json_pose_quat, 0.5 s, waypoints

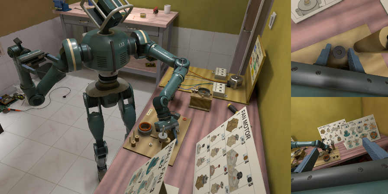R 282 -352 380, 85 53 -7, 53 -85 -2, 110. L 632 120 29, 58 4 -81, 8 -100 1, 42. Base. Camera 1212 -329 804, -73 37 -57, 44 90 3
{"right": {"position": [0.282, -0.352, 0.380], "rotation": [0.194, -0.705, -0.195, -0.654], "gripper": 0.110}, "left": {"position": [0.632, 0.120, 0.029], "rotation": [0.007, -0.951, -0.042, -0.307], "gripper": 0.042}, "base": [0.000, 0.000, 0.000]}

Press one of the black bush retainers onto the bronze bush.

{"left": {"position": [0.632, 0.120, 0.028], "gripper": 0.023}}
